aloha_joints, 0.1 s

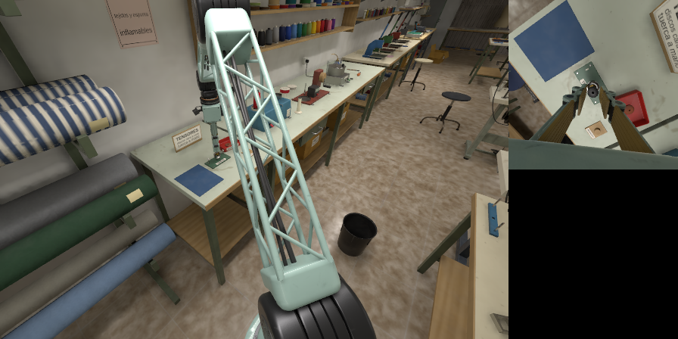R joints 33 50 78 0 52 96, 804 -506 983, 0 0 -100, 78 -63 0, 34. Torso joints 165. Camera 33 142 1607, 48 -61 -62, -79 -62 0
[0.579, 0.872, 1.365, -0.001, 0.903, 1.674, 0.19, 0.165]

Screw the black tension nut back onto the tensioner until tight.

[0.579, 0.872, 1.365, -0.001, 0.902, 1.302, 0.19, 0.165]
